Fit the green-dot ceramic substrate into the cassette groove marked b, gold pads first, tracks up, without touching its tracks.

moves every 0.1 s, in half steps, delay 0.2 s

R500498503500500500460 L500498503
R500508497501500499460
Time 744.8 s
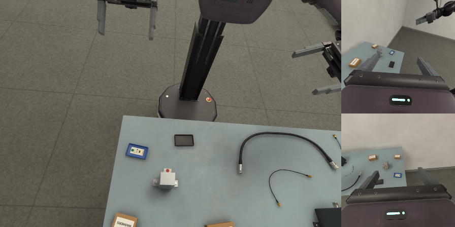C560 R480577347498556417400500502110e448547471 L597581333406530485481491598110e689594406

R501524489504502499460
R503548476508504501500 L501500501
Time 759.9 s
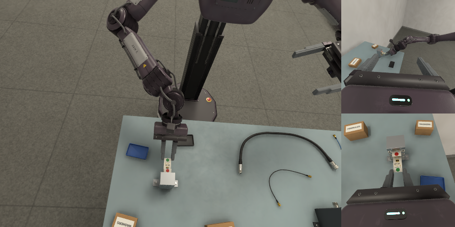C560 R514661294499574433400500501024e466608404 L597581333406530485481491598110e689594406

R499498496
hold
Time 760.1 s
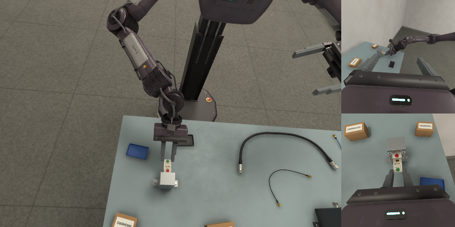C560 R514660293499574433400499501024e467608403 L597581333406530485482491598110e689594406

hold
hold
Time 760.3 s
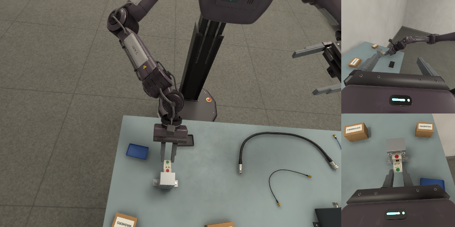C560 R514661292499574433400499501024e467608403 L597581333406530485482491598110e689594407

R501498492
R500498482
R499498477
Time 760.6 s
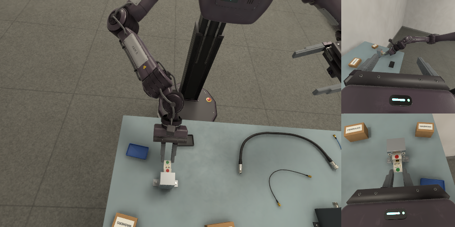C560 R514661291499574433400500501024e467608402 L597581333406530485482491598110e689594407

R499498477
R498498480
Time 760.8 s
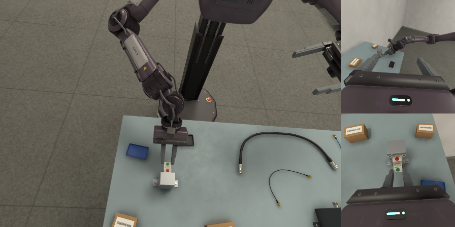C560 R514661289499574433400500501024e469608400 L597581333406530485481491598110e689594406

R500498484
R499498490
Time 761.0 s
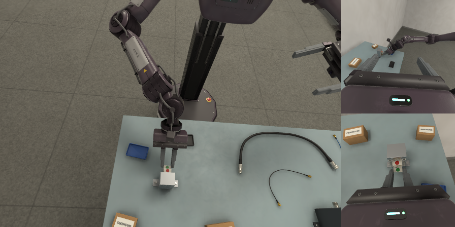C560 R514661287499574433400499501024e470608399 L597581333406530485481491598110e689594406

R499498493
R499498496
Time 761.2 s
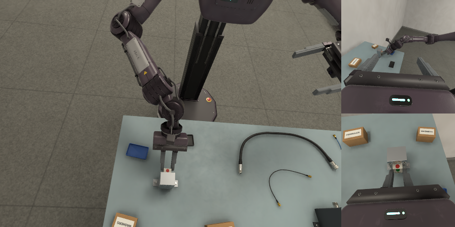C560 R514661285499574433400500501024e471607398 L597581333406530485482491598110e689594407

hold
hold
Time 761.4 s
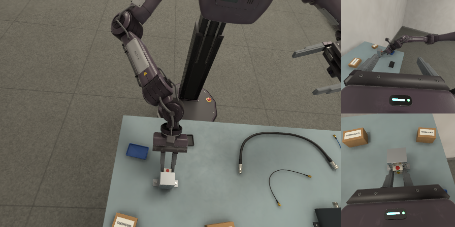C560 R514661284499574433400499501024e472607397 L597581333406530485482491598110e689594407

hold
R499498501499500499510
R499498501499500499509
hold
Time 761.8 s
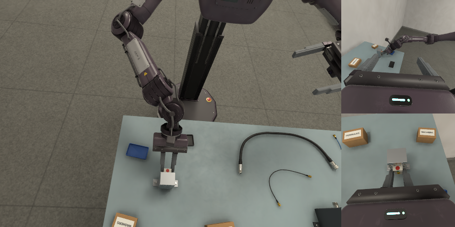C560 R514661284499574433400500501024e471607397 L597581333406530485482491598110e689594406

hold
hold
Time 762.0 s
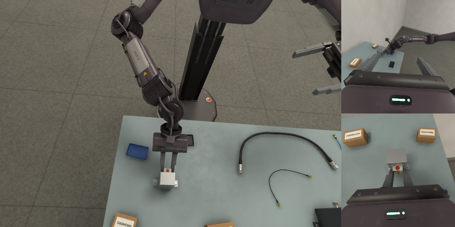C560 R514661284499574433400500501030e471607398 L597581333406530485481491598110e689594406

hold
R500498506
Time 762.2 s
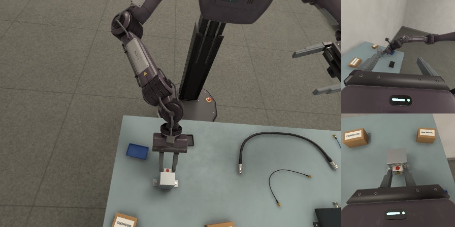C560 R514661284499574433400500501033e471607398 L597581333406530485481491598110e689594407

R499496517
R499494533
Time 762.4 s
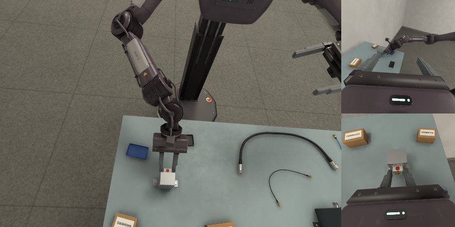C560 R514660285499574433400500501033e471607398 L597581333406530485481491598110e689594407

R500486545
R501482552
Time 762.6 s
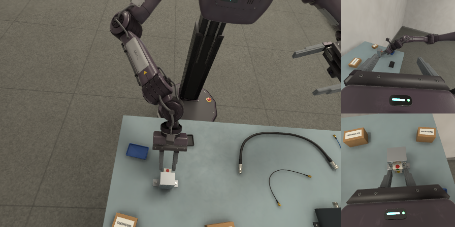C560 R514660287499574433400500501033e469608400 L597581333406530485482491598110e689594407

R500482548
R501484537
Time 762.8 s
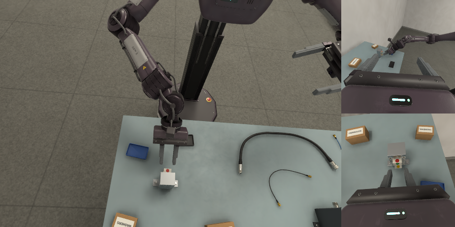C560 R514658295499574433400500501033e466607403 L597581333406530485482491598110e689594407

R502490520
R500496506
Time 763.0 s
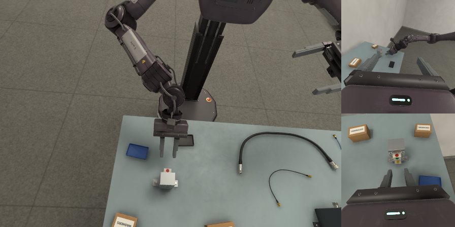C560 R514656297499574433400500501033e464607406 L597581333406530485482491598110e689594407

hold
hold
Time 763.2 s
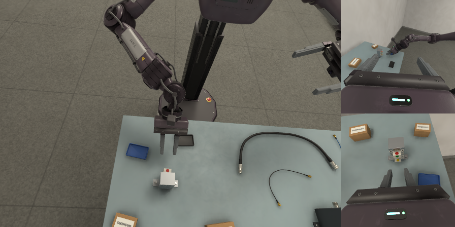C560 R514656298499574433400500501033e464607406 L597581333406530485482491598110e689594406

hold
hold
